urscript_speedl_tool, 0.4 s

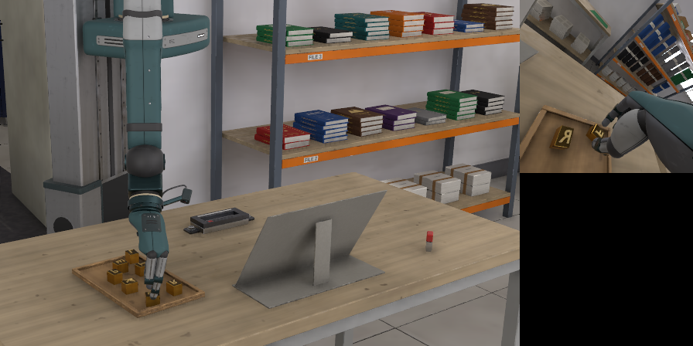R -184 636 1380, -9 100 -2, 25 0 -97, 14, tips 15 27 125, 15 68 125, 6 43 74. Base. Camera 676, 1 29 96, 100 -2 0

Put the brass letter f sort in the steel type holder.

speedl(in_tool([0.002, -0.001, 0.017, 0.00, 0.00, 0.00]), a=5)
rq_move(218)
set_thumb([0.000, 0.000, 0.000])
set_index([0.000, 0.000, 0.000])
set_middle([0.000, 0.000, 0.000])
set_base([0.000, 0.000, 0.000])
